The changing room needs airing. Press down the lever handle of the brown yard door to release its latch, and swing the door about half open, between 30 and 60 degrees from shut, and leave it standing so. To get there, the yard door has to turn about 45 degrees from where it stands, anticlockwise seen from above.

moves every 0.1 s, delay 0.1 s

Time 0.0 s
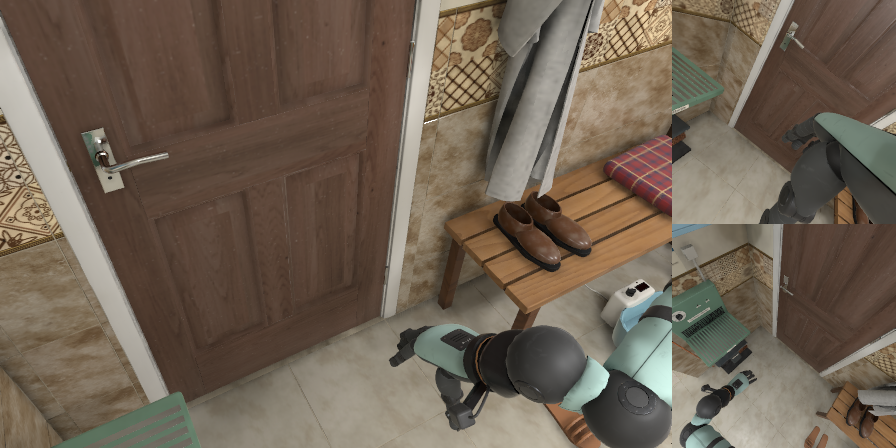C544 R532669341496600498445499584096t515488623i526605624m505606625r484606622l460602603e612597346

hold
R496499505501499503500t500503501i500497501m500496500r500496500l501497501
R490497513504498508500t500507501i499493501m500493500r501493500l501495503
R484495521506498511500t500510501i499490501m500490500r501491500l501493503
R479492525507498514500t500510500i499490500m500490500r501490500l501495503
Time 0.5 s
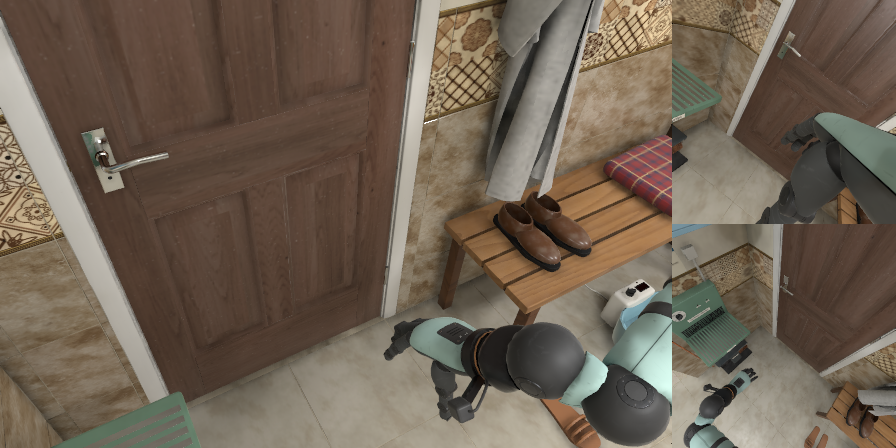C544 R529668345488599502444492582092t515493624i525599626m505601625r484600622l461598605e614598348

R475490528508497516500t500510500i499491500m500490500r501490500l501495502
R475490529508498516500t500510500i499491500m500490500r501490500l501494502
R474488530508498517500t500511500i499490500m500489500r501490500l502492502
R474487531508498517500t500511500i499490500m500489500r501489500l502491501
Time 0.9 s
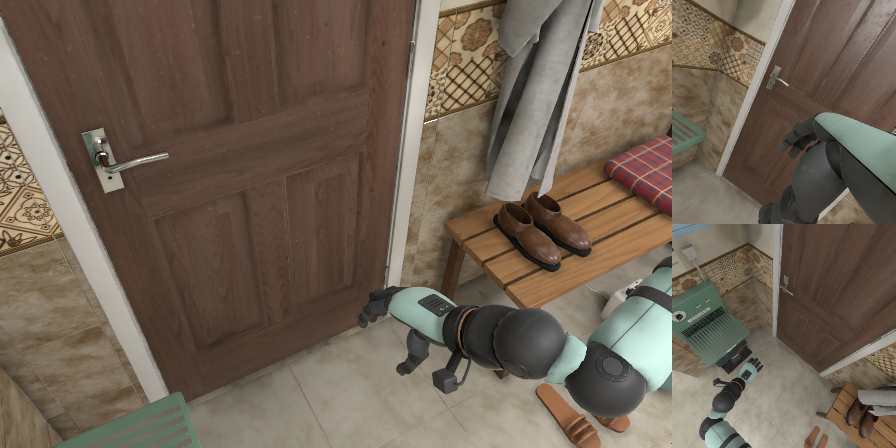C544 R517663357466593512446470578066t515506624i524587626m505587625r486587622l463590608e616600353

R474487532508498516500t500511500i499490500m500489500r501489500l502490501
R473486531508498516500t500505500i500498500m500499500r500495500l502492500
R474487531508498517500t501519497i499491498m500495499r500496500l501493500
R475487532508497517500t500499500i500497500m500497500l500499500
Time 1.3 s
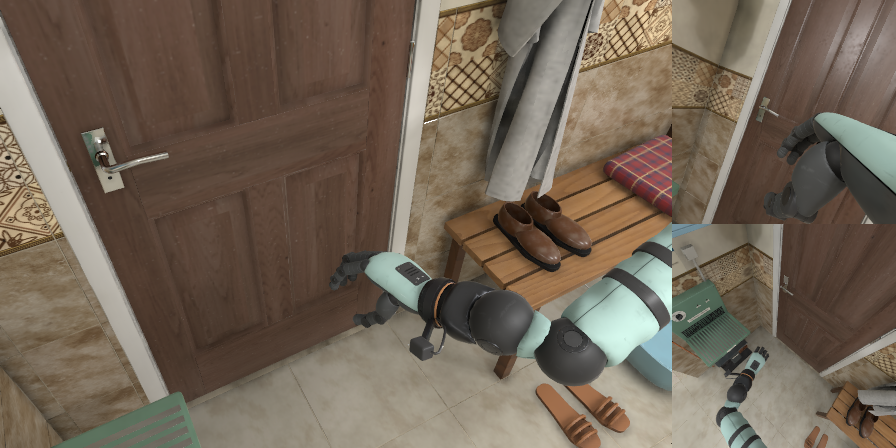C544 R505657372444580522453448572045t515518624i523577626m505578625r487576622l465578609e614601358

R476487533508496516500t500498500i500498500l500498500
R478488535507496516500
R481490532505496515500
R486492528504496512500
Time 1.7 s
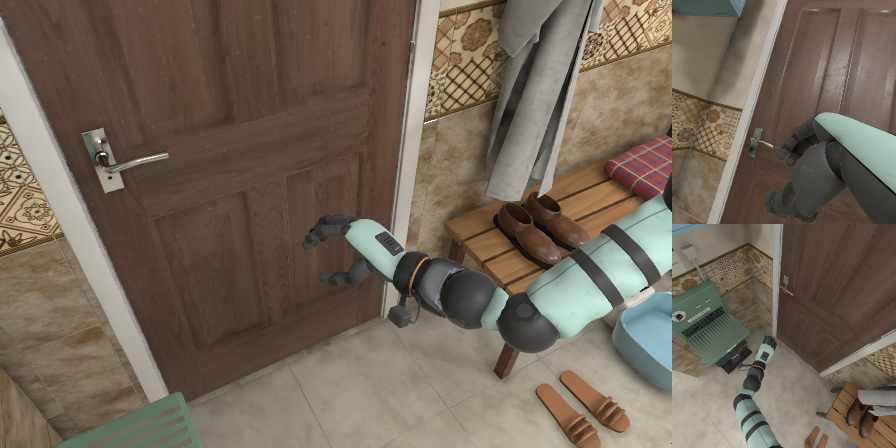C544 R494651387426562526464431563040t515519624i523574625m505574625r487574622l466575609e607599362

R493495518502497508500
R498498507501498503500
hold
hold
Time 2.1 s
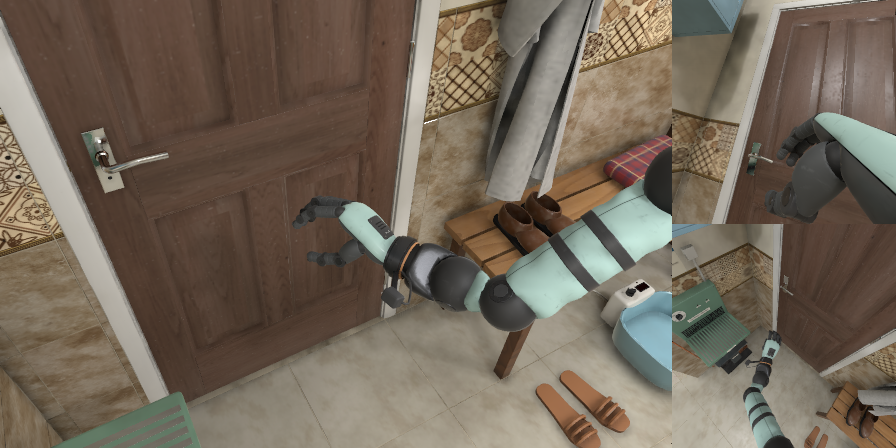C544 R490649393419554524468426559040t515519624i523574625m505574625r487574622l466575609e602597365

hold
hold
Re502503500
Re506507502
R500500501e509511503
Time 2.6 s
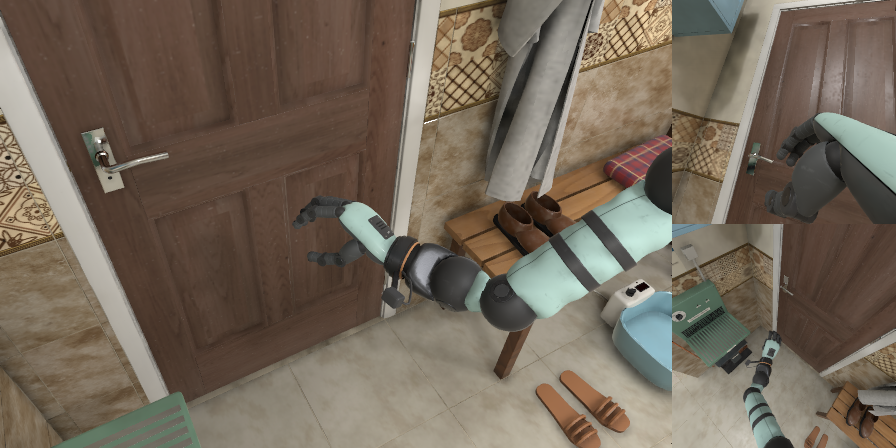C544 R490649393419554524468426559040t515519624i523574625m505574625r487574622l466575609e603597365

Re511514503
Re512516503
Re512517503
Re512519503
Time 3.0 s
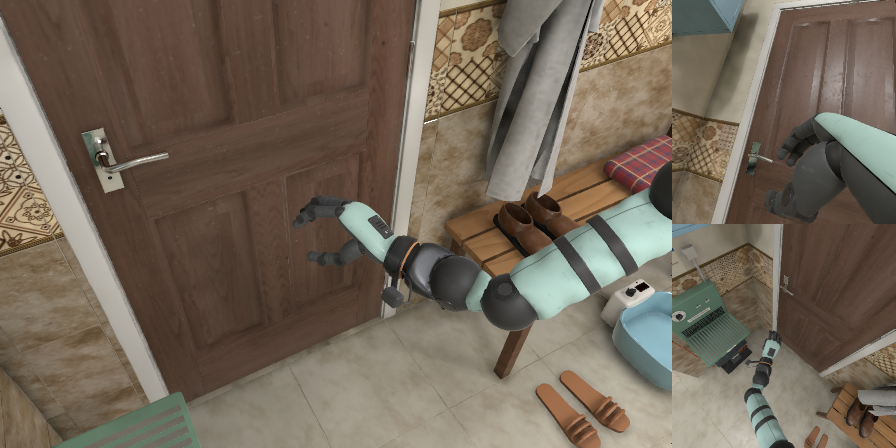C544 R490649393419554524468426559040t515519624i523574625m505574625r487574622l466575609e607603367

R500499500e512520503
Re511521503
R500499500e510522502
Re510523502
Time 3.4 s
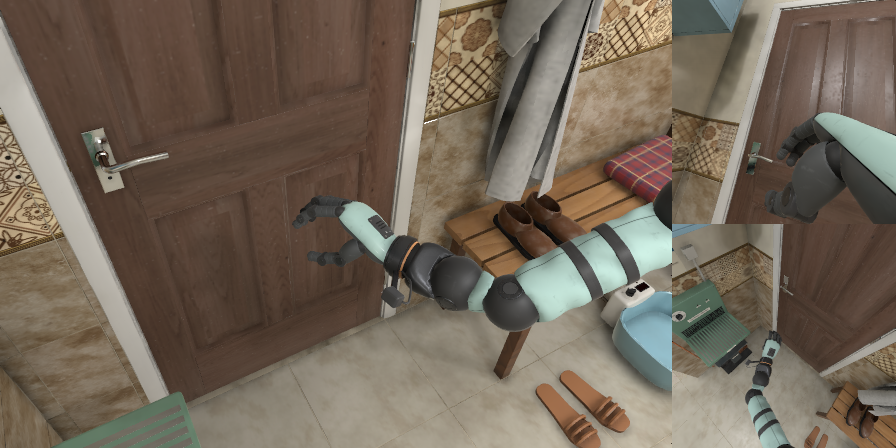C544 R490649393419554524468426559040t515519624i523574625m505574625r487574622l466575609e613611368

Re509523502
Re508523502
Re506522501
Re505521501
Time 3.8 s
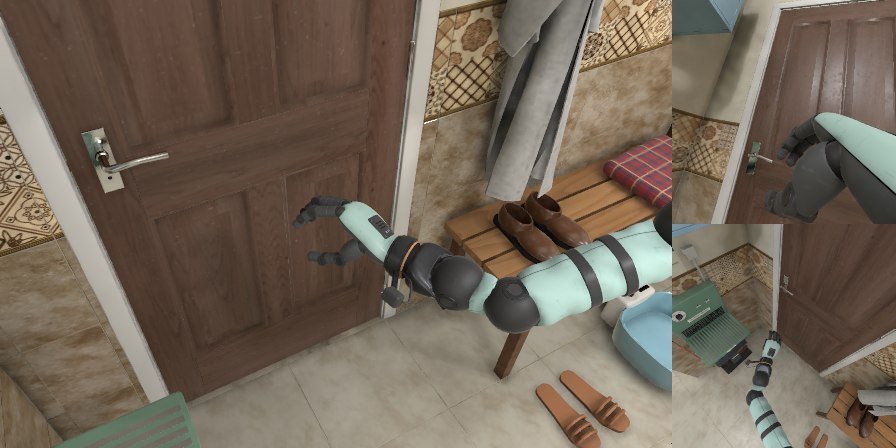C544 R490649393419554524468426559040t515519624i523574625m505574625r487574622l466575609e617621369

Re505521501
Re504521501
Re503521500
Re502521500
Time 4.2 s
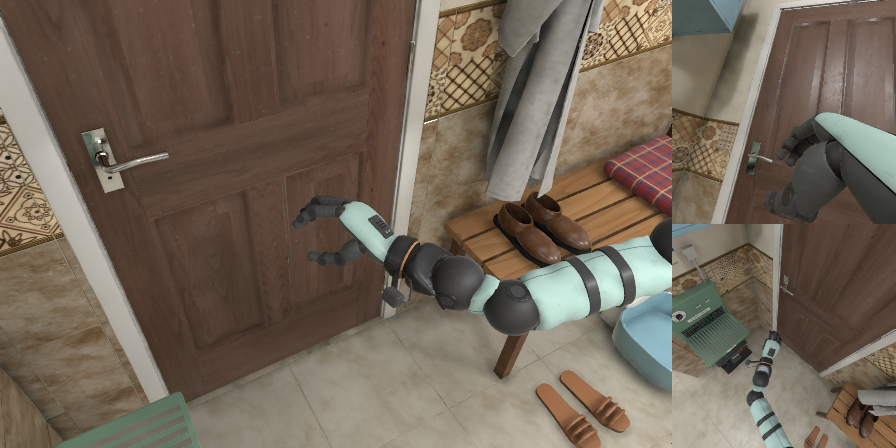C544 R491649393419554524468426559040t515519624i523574625m505574625r487574622l466575609e619631370

Re502521500
Re501520500
Re500520500
Re500520500
